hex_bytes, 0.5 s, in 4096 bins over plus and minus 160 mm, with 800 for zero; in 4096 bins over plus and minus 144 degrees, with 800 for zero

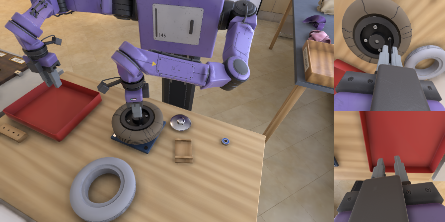R -429 466 573, 0 100 0, -98 0 21, 25. L -94 484 441, 0 100 0, 11 0 -99, 8. Base. Camera 637, 1 73 68, 100 -2 0

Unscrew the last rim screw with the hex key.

800800800800800800BD27FD7FF85C800800800FFF800800800
